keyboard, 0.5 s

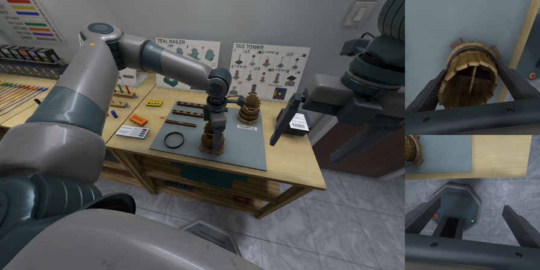R 249 275 192, 0 100 0, 93 0 -38, 128. L 46 466 379, -1 100 -1, 14 -1 -99, 100. Base. Camera 520, 0 76 65, 100 0 0

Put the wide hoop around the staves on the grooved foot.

L> f2 x10
